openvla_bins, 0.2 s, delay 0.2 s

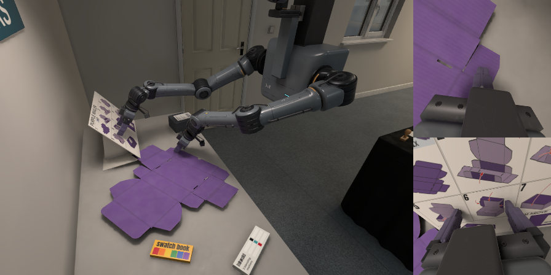R -457 -50 1168, -55 79 29, -33 -52 78, 94. L -168 70 1237, -56 61 56, 24 -52 82, 0. Base. Camera 760, 2 -84 -55

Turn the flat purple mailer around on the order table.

128 128 128 128 128 128 254 128 128 128 128 128 128 14 128 128 128
